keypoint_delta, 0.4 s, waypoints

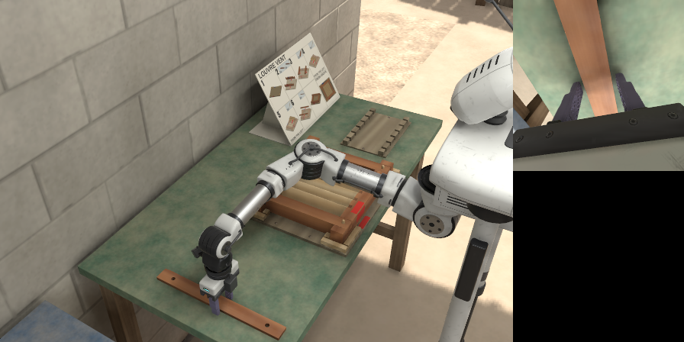R -133 1157 951, 0 100 0, 53 0 85, 51. Base. Camera 1171, -2 60 80, 100 4 0

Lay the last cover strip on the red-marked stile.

R500493500528500544473500457 B500500500
